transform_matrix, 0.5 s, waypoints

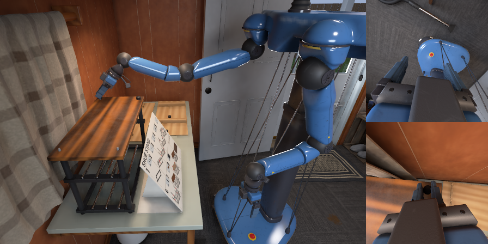R 886 -256 1138, 68 6 -73, 9 -100 0, 23. L 232 231 713, 0 0 -100, 10 -100 0, 94. Base. Camera 651 804 1549, -17 -85 -50, -98 19 -1
right matrix: 0.731 0.088 0.677 0.886 0.064 -0.996 0.060 -0.256 0.680 -0.001 -0.733 1.138; gripper: 0.023
left matrix: 0.995 0.098 -0.003 0.232 0.098 -0.995 0.000 0.231 -0.003 -0.001 -1.000 0.713; gripper: 0.094
base: 0.000 0.000 0.000

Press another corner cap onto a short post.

right matrix: 0.731 0.088 0.677 0.886 0.064 -0.996 0.060 -0.256 0.679 -0.001 -0.734 1.129; gripper: 0.000
